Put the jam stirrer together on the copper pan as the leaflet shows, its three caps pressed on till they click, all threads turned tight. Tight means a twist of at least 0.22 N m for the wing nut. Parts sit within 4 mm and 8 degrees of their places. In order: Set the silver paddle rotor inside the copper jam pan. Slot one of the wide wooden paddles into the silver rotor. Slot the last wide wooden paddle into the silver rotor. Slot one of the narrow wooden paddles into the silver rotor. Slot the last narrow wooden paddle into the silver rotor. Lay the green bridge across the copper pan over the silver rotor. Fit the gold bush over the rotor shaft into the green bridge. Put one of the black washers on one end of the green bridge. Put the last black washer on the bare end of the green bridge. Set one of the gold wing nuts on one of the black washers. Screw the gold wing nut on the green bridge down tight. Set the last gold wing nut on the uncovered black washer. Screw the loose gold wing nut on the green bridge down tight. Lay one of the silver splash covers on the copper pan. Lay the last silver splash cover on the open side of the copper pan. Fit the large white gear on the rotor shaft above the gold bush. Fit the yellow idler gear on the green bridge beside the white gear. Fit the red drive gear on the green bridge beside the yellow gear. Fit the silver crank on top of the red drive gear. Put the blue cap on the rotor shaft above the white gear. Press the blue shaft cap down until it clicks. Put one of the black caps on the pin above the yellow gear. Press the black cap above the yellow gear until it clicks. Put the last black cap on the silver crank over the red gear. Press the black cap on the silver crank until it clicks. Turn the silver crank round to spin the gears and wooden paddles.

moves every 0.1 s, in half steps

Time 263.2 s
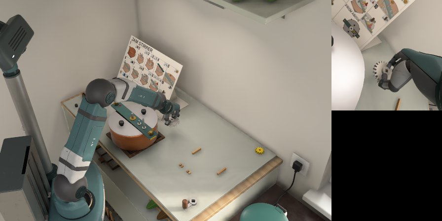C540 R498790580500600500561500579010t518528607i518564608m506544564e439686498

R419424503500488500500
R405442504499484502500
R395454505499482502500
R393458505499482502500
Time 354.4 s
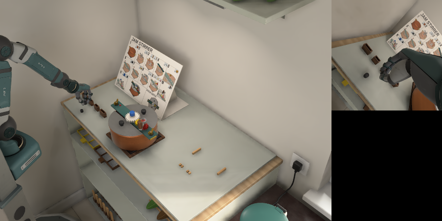C540 R390795626500600500564500577007t515534624i524555626m506557625e339675558

R585450430498526499500
R584450431500528500500i498492497
R585450430500528500500
R585450430498526499500
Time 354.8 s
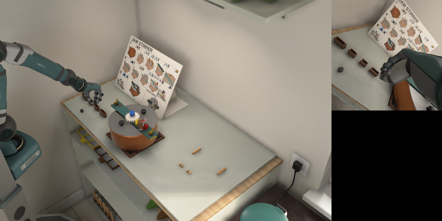C540 R406784613500600501577500564007t515534624i524554626m506557625e336673550

R583450429498524499500
R586454428498526499500
R587462426498526499500
R588468424498526499500
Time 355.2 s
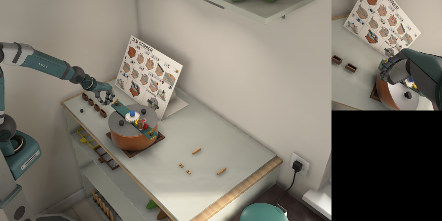C540 R422776599499600500587500549007t515534624i524554626m506557625e336672546

R588472424498524499500
R589476423498524499500
R590476423498524499500
R590478423498522499500
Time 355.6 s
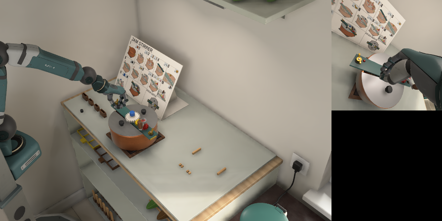C540 R440770585499600500594501534007t515534624i524554626m506557625e341673545

R590482421499522497500
R590492421499520497500
R589502423500520500500
R571506438500516500500
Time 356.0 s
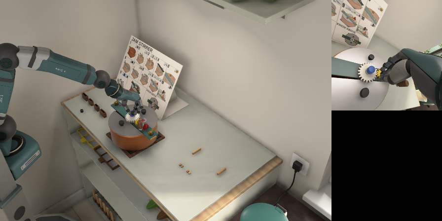C540 R457769570499600500598501520007t515534624i524554626m506557625e351676544

R537506465
R509502487
Rt502509497i498495498m500496498
R501500498
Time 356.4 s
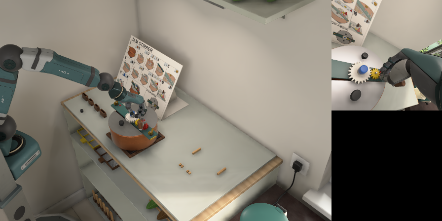C540 R460770567500600500598500518007t515533624i524554626m506557625e355677544

hold
R502502501
R505520512499498497500
R510538519499496497500
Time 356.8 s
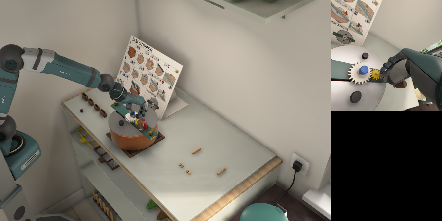C540 R461772569501600500598499520007t515533624i524555626m506557625e356678544

R508538515
R503524506
R499516502500500500500
R497514501
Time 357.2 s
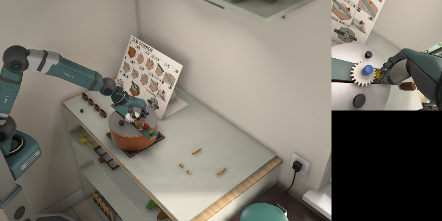C540 R461777570501600500598499521007t515533624i524555626m506557625e359680545

R500510500
hold
hold
hold
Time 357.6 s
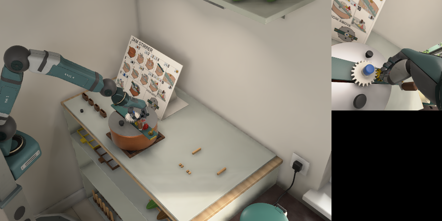C540 R461778570501600500598499521007t516533624i524555626m506557625e360680545

Rt501505499i499497499m500498499
Rt499500500i500499500m500499500
Rt500498500i500502500m500502500
Rt500496500i500504500m500504500
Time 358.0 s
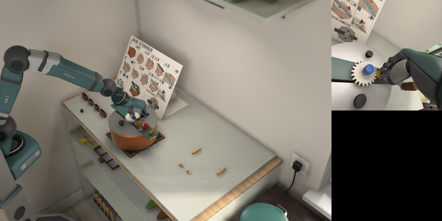C540 R461778570501600500598499521011t515531624i524556626m506558625e360680545

Rt500490500i500515500m500512500
R500500500t500489500i500517499m500513500
Rt500495500i500511499m500509500
Ri500503500
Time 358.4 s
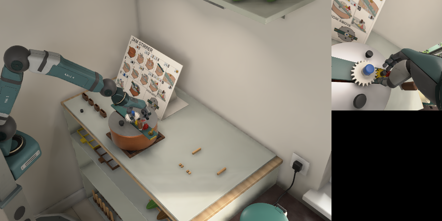C540 R461778570501600500598499521032t515523624i524571625m506570625e360680545

Ri500499500
hold
R502488501
R504466500
R517456498501502498500
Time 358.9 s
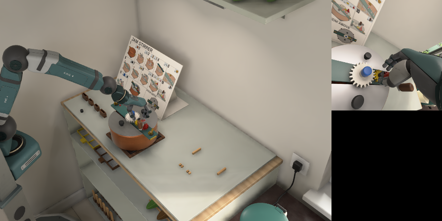C540 R462774570501600500598499520031t516524624i524570625m506570625e359679545

R535468494
R540486492500502500500
R525496495500502500500
hold
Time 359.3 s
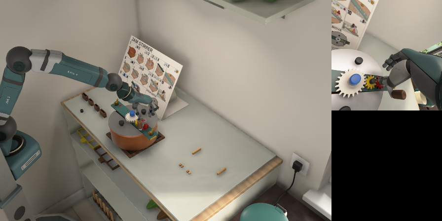C540 R468771569501600500598499519031t516524624i524570625m506570625e361681545

hold
hold
R500510509500498500500
R496518516
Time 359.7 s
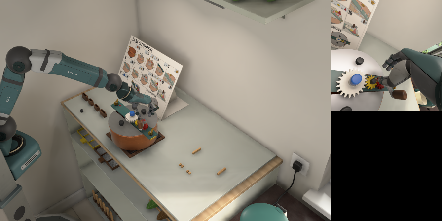C540 R468772570502600500598498520031t516524624i524570625m506570625e362681545

R495522513500498500500
R497520505
R500522500
R500526500
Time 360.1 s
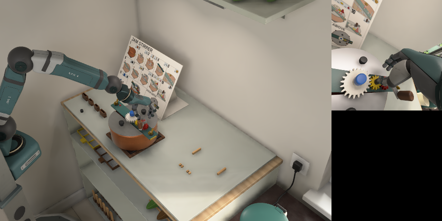C540 R467775571502600501598498520031t516524624i524570625m506570625e363681546

R500536500t499500500
R500544500
R501544498t499500501
hold
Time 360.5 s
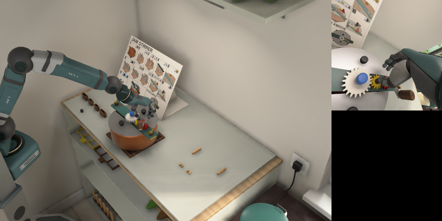C540 R467775571501600501598499520030t515525623i524570625m506570625e364682546

hold
R503520499t499498502
R503502499
R505508498t500497502
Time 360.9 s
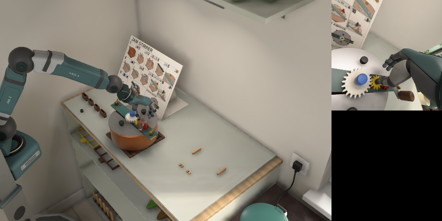C540 R467775572500600500598500520031t514524625i524570625m506570625e363682546

R502522496
R499534497t500499501
R501542498
R501522498
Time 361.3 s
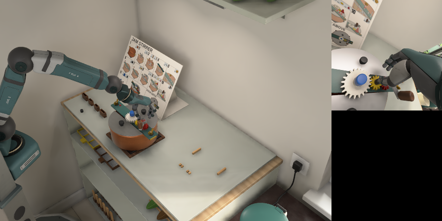C540 R467775571501600501598499520031t515524625i524570625m506570625e364682546

R496500498
R480492494
R460492490
R464508490t501500499
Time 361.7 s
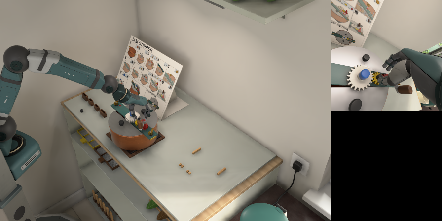C540 R462774570501600500598499520033t515523626i524570625m506570625e359680545

R482532495
R498532499t500501499
hold
hold
